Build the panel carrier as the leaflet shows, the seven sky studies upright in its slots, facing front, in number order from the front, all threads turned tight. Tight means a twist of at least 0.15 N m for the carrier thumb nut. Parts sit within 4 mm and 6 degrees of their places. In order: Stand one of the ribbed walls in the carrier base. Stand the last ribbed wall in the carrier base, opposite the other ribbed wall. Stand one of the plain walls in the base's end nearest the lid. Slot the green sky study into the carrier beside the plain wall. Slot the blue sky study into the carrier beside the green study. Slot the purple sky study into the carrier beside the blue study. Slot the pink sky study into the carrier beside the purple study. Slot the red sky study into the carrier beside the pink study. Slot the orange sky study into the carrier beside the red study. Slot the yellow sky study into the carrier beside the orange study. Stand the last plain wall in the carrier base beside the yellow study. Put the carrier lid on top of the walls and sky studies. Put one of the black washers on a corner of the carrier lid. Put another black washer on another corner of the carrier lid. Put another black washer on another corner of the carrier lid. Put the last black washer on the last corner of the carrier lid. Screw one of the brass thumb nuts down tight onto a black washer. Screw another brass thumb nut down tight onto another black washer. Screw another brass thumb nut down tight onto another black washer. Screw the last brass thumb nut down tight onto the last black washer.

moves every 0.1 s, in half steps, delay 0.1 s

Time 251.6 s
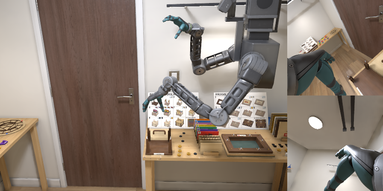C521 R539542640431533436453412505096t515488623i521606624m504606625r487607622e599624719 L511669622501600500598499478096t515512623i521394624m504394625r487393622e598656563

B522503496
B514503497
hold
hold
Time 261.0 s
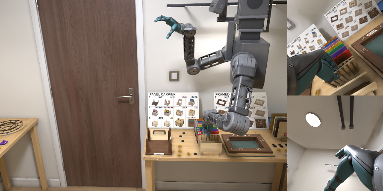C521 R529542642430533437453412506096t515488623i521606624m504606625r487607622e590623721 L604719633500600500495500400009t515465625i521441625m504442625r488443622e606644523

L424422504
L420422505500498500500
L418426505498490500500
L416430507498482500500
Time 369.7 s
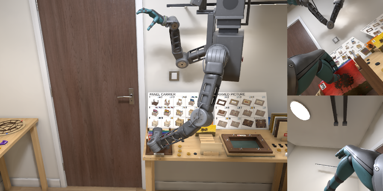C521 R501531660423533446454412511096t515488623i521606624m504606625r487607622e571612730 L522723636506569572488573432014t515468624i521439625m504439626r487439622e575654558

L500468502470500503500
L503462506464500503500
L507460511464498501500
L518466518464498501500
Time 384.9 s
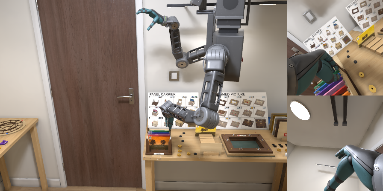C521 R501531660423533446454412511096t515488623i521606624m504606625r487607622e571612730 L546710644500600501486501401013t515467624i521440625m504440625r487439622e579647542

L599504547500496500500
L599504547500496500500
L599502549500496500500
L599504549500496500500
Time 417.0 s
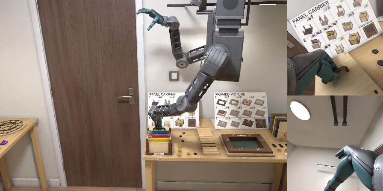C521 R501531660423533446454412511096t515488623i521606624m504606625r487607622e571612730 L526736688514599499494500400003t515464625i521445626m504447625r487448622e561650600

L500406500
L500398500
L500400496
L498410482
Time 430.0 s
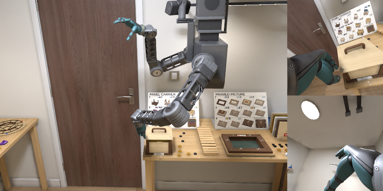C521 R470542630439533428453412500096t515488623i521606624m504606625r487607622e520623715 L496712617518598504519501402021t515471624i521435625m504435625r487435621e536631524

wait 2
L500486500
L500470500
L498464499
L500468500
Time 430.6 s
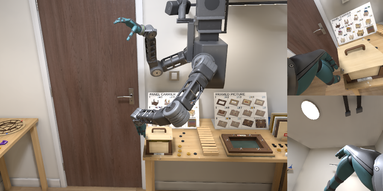C521 R470542630439533428453412500096t515488623i521606624m504606625r487607622e520623715 L496709617518598504519501402021t515471624i521435625m504435625r487435621e536630523

L500482500
hold
hold
hold
hold
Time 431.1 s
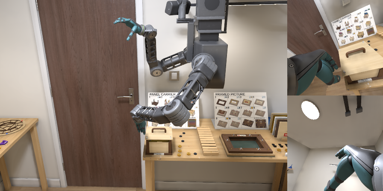C521 R470542630439533428453412500096t515488623i521606624m504606625r487607622e520624715 L496705617518598504519501402021t515471624i521435625m504435625r487435621e536628522

Lt500501500i500498500m500501500
Lt500510502i499488502m501507496r500504498
Lt500524502i497473502m502520476r501518485
Lt500535500i495466499m502521459r502524467
Lt500531497i495472496m502511459r503519452
Lm501501474r501506463
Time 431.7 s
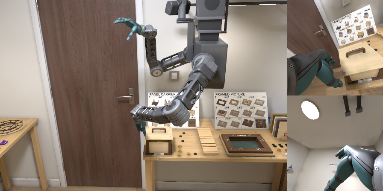C521 R470542630439533428453412500096t515488623i521606624m504606625r487607622e520623715 L496705617518598504519501402046t515493626i518409628m505455601r489453605e536628522

Lm500499490r500500484
Lm500500496r500500494
Lr500500497
L503500502t500489501i500511502m500500499
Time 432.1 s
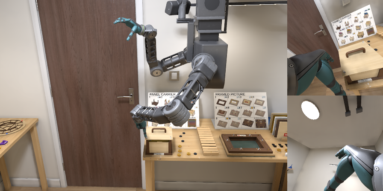C521 R470542630439533428453412500096t515488623i521606624m504606625r487607622e520624715 L496705617518598504519501402071t515512623i515394624m506457575r490460570e536628522

L507500504
L513500506t500487500i500513500r500500499
L513500506t500490496i500511493
L512500508499500502500t500489489i500511488
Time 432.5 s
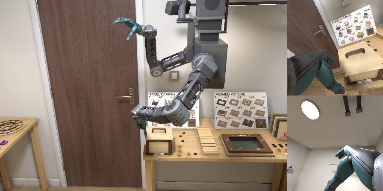C521 R470542630439533428453412500096t515488623i521606624m504606625r487607622e520624715 L497705618518598504519500402051t515498624i515409625m506457574r490460566e536629522

L513500509t501488483i501511483
L513502509t501491486i501510488
L512502508t501488492i501510494
L512500508502500501500t499498499i499499500
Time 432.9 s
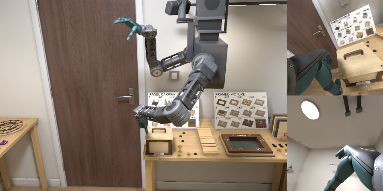C521 R470542630439533428453412500096t515488623i521606624m504606625r487607622e520624715 L500705620517598503519500402029t516484608i516424608m506457574r490460566e537629522

L512500508t500497499i500502500m500500498r500499498
L513500506499500502500t500498499i500504500m500500501r501500500
L513500509t501496499m500500501r500500501
L530502520499500502500m500500501
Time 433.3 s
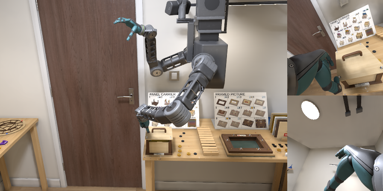C521 R470542630439533428453412500096t515488623i521606624m504606625r487607622e520624715 L502705621516599504519500402023t516480607i516427608m506457573r490459565e537629521

L559504537499500504500t500498500
L584506551500500507500t500498500i500501500
L590506556500500507500t500500499i501503499m500500499r500500499
L589504558498500506500t500499500i500501500m500499500r501500500
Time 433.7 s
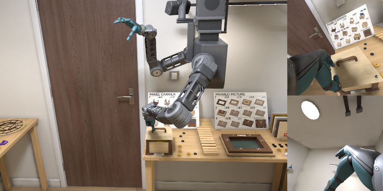C521 R470542630439533428453412500096t515488623i521606624m504606625r487607622e520623715 L513706628513599503519500402018t517476606i517431608m506457574r490460566e539632523

L589504558498500506500m500500501r501500500
L590508556498500506500m500500501r500500501
L589512555498500506500i500499500r499500500
L586518555500498507500
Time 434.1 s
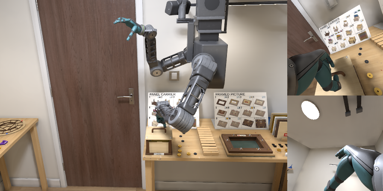C521 R470542630439533428453412500096t515488623i521606624m504606625r487607622e520623715 L532707640509600502519500402016t517475606i517432608m506456575r491460566e543642528

L584528554500498507500e536554546
L582538550498500506500
L577546550498500506500
L572558546498500506500
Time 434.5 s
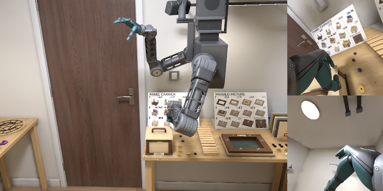C521 R470542630439533428453412500096t515488623i521606624m504606625r487607622e520623715 L552714653504600501520500402017t517475606i517431608m506456575r490460566e554657540

L563570540499500504500
L548582530
L534592521501500503500
L522592515
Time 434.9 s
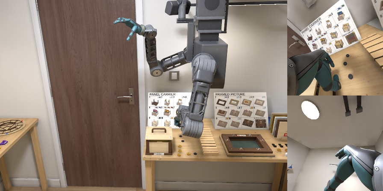C521 R470542630439533428453412499096t515488623i521606624m504606625r487607622e520623715 L563727660502600500520500402017t517475606i517431608m506456575r490460566e561663547

L515582510
L508558506
L503528502
L500508500
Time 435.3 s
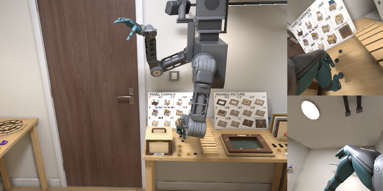C521 R470542630439533428453412500096t515488623i521606624m504606625r487607622e520623715 L567744662501600500520500402017t517475606i517431608m506456575r490460566e567666553

L498502499499500502500
hold
L500500500
hold
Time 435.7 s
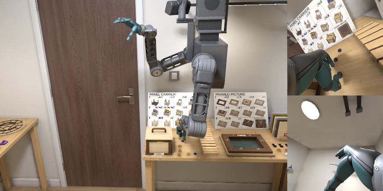C521 R470542630439533428453412500096t515488623i521606624m504606625r487607622e520623715 L567745662500600500520500402017t517475606i517431608m506456575r490460566e567666554

L500506500
L498514499
L499522497
L501524498
L500524500501502498500
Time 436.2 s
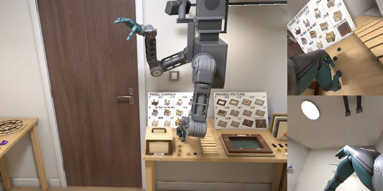C521 R470542630439533428453412500096t515488623i521606624m504606625r487607622e520623715 L567748662500600500520500402017t517475606i517431608m506456575r490460566e567666555

L499522502
L498514499500500500500e494502506
L501506498
hold
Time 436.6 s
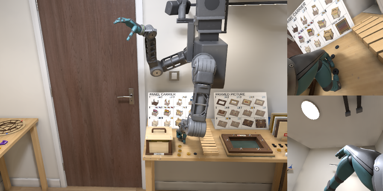C521 R470542630439533428453412500096t515488623i521606624m504606625r487607622e520624715 L567753662500600500520500402017t517475606i517431608m506456575r490460566e567667556

hold
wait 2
Lt501495500i501505500
hold
Li501505500
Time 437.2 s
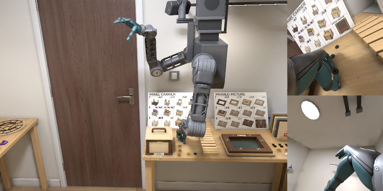C521 R470542630439533428453412500096t515488623i521606624m504606625r487607622e520624715 L567752662500600500520500402012t517472606i518434608m506456575r490460566e567667556

Li500505500
Lt500499500i500505500
Lt500498500i500505500
Lt500501500i500501500
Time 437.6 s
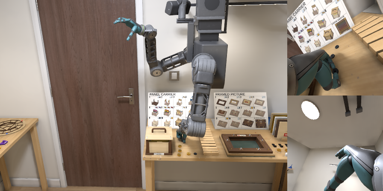C521 R470542630439533428453412500096t515488623i521606624m504606625r487607622e520624715 L567752662500600500520500402008t517470607i518439608m506456575r490460566e567667556

L500502500t500499499i500502498m500500498r500500499
Lt500497498i501503497m500500497r500500497
L500502500m500500497
Lt500497499i501505499m500500497r500500497
L500502500i501506498m500500497r500500497
Lm500500497
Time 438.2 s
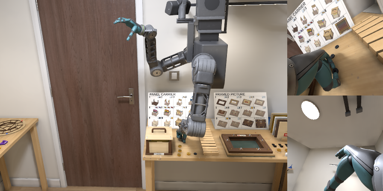C521 R470542630439533428453412500096t515488623i521606624m504606625r487607622e520624715 L567753662500600500520500402007t518469606i518438608m506456571r490460563e567667556

Lm500500497r500499497
hold
Lm500500497r500499497
hold
hold
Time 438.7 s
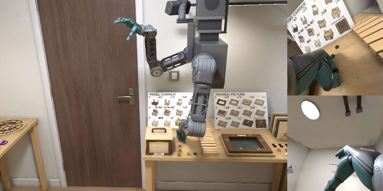C521 R470542630439533428453412500096t515488623i521606624m504606625r487607622e520624715 L567752662500600500520500402007t518469606i518438608m506456566r490459558e567667556

L500498500m500499498r500499499
L500492500
L500484500
L500482500
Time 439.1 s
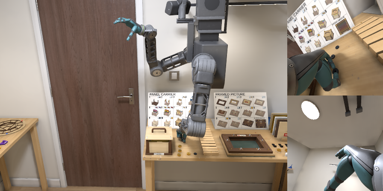C521 R470542630439533428453412500096t515488623i521606624m504606625r487607622e520624715 L567751662500600500520500402008t518469607i518438608m506455564r490458557e567667555

L500480500
L498474499
L493452496
L488428492
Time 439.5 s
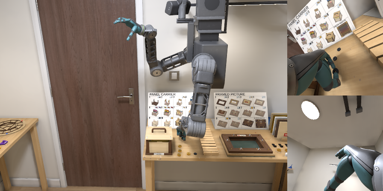C521 R470542630439533428453412500096t515488623i521606624m504606625r487607622e520624715 L566744662500600500520500402008t518469607i518438608m506455564r490458557e566666553

L483410489
L479404488
L468406483e464476468
L455414474e454470464
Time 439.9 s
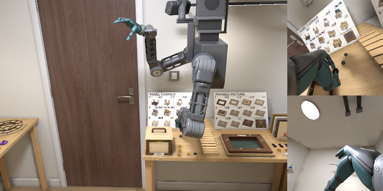C521 R470542630439533428453412500096t515488623i521606624m504606625r487607622e520624715 L562725659500600500520500402008t518469607i518439608m506455564r490458557e560662546

L438430463499500497500
L427444458
L418454454
L414462452501500498500
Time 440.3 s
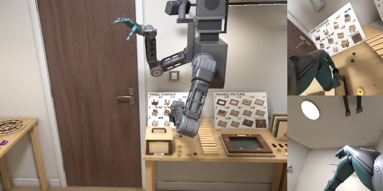C521 R470542630439533428453412500096t515488623i521606624m504606625r487607622e520624715 L549713652501600500520500402008t518469607i518439608m506455564r490458557e553656539

L411474450
L409486449499500497500
L408494447
L408498447
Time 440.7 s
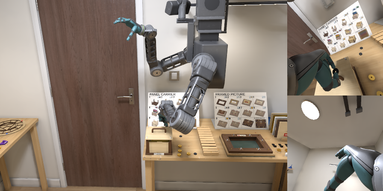C521 R470542630439533428453412500096t515488623i521606624m504606625r487607622e520624715 L528708640503600501520500402008t518469607i518439608m506455564r490458557e543642528

L408500447501500498500
L409504449
L411514450499500497500
L414524452
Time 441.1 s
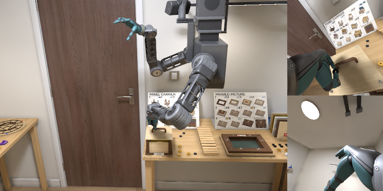C521 R470542630439533428453412500096t515488623i521606624m504606625r487607622e520624715 L508709629504600501520500402008t518469607i518439608m506455564r490458557e538633524

L429534459
L448536470
L476528486
L492514497
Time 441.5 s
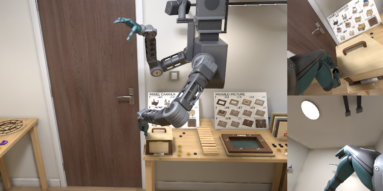C521 R470542630439533428453412500096t515488623i521606624m504606625r487607622e520623715 L497715622505600501520500402008t518469607i518439608m506455564r490458557e536632525

L500506500
L501504498500500500500
hold
hold
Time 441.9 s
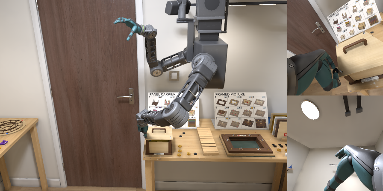C521 R470542630439533428453412500096t515488623i521606624m504606625r487607622e520623715 L497716622505600501520500402008t518469607i518439608m506455564r490458557e536633525

hold
L509498501
L516498501
L518502502
L513506502
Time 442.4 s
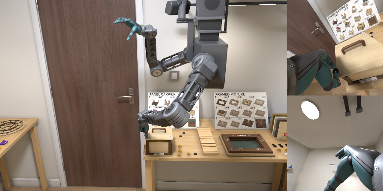C521 R470542630439533428453412500096t515488623i521606624m504606625r487607622e520623715 L499716622505600501520500402008t518469607i518439608m506455564r490458557e536633525

L508504503
hold
L500500500
hold
hold
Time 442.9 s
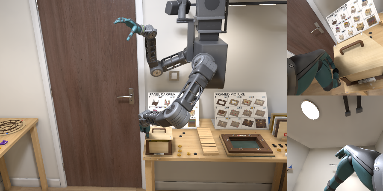C521 R470542630439533428453412500096t515488623i521606624m504606625r487607622e520623715 L500717623505600501520500402008t518469607i518439608m506455564r490458557e537633525

L500504500
L498508499
L500510500
L500512500
L500512500
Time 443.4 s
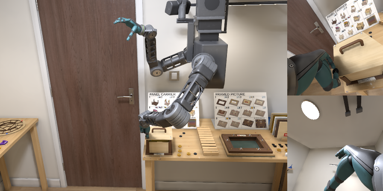C521 R470542630439533428453412500096t515488623i521606624m504606625r487607622e520623715 L500718622505600501520500402008t518469607i518439608m506455564r490458557e537634525

L500512500
L500510500
L500510500
hold
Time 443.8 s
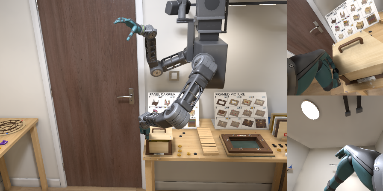C521 R470542630439533428453412500096t515488623i521606624m504606625r487607622e520623715 L500721623505600501520500402008t518469607i518439608m506455564r490458557e537635526

L500500500
hold
hold
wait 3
Li500505498
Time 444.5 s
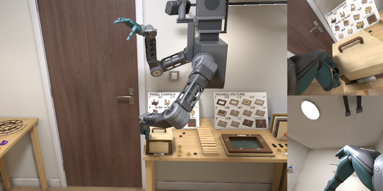C521 R470542630439533428453412500096t515488623i521606624m504606625r487607622e520623715 L500721623505600501520500402008t518469607i518439608m506455564r490458557e537635526

L503500499t500499499i500502499
Lt500501500i501500500
Lt500503500i500498500
Lt500505500i500495500
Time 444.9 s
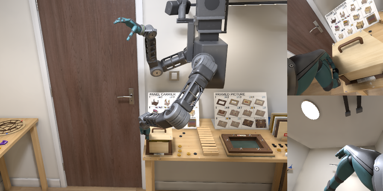C521 R470542630439533428453412500096t515488623i521606624m504606625r487607622e520623715 L501721623505600501520500402009t518470607i519438608m506455564r490458557e537635526

Lt500505501i499492500m500501503r500501503
Lt499503500i499494500m500501506r500501505
Lm500501507r500501505
Lm500500506r500501505
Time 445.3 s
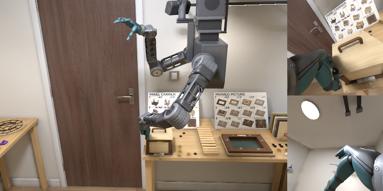C521 R470542630439533428453412500096t515488623i521606624m504606625r487607622e520623715 L501721623505600501520500402017t517475607i517431608m506456568r490459561e537635526

Lm500500504r500501504
L500498500m500500503
L504478505
L512446511
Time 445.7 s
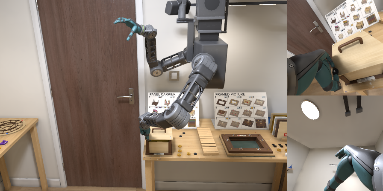C521 R470542630439533428453412500096t515488623i521606624m504606625r487607622e520623715 L501719623505600501520500402017t517475607i517430608m506457574r490460565e537634525

L531434528r500500501
L556446550
L575468567
L582484572501500503500
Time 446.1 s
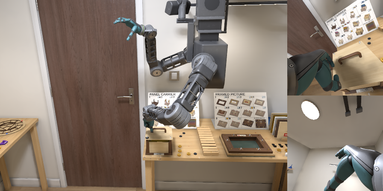C521 R470542630439533428453412500096t515488623i521606624m504606625r487607622e520623715 L509709630505600501520500402017t517475607i517430608m506457574r490460566e538634525

L583494573
L584498576
L584502576
L584506576499500502500
